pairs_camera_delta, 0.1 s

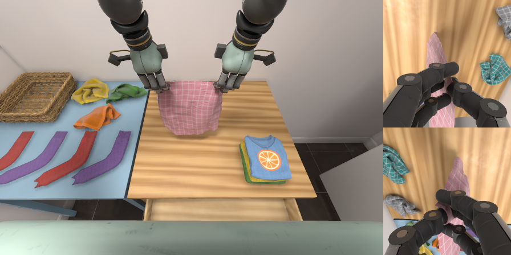R 101 -135 495, -14 43 89, -1 90 -44, 0, tips 0 -4 145, 23 -4 145, 0 11 149, -23 -5 145. L -99 -133 494, 13 44 89, -2 -90 45, 0, tips 0 6 146, 23 4 145, 0 -10 148, -23 0 145. Base. Head 0 54. Camera 1446, 0 -58 -82

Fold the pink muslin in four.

R: position x=+0 y=-12 z=+18 rotation rx=+1.5 ry=+0.3 rz=+0.3 thumb thumb_x=+0 thumb_y=+8 thumb_z=-4 index index_x=+0 index_y=+0 index_z=+0 middle middle_x=+0 middle_y=-11 middle_z=-4 ring ring_x=+0 ring_y=+0 ring_z=+0 | L: position x=-3 y=-11 z=+17 rotation rx=+1.4 ry=-0.3 rz=-0.4 thumb thumb_x=+0 thumb_y=-10 thumb_z=-5 index index_x=+0 index_y=+0 index_z=+0 middle middle_x=+0 middle_y=+10 middle_z=-3 ring ring_x=+0 ring_y=+0 ring_z=+1 | base forward=+0 left=+0 turn_left=+0.0 | head pan=+0.1 tilt=+0.0
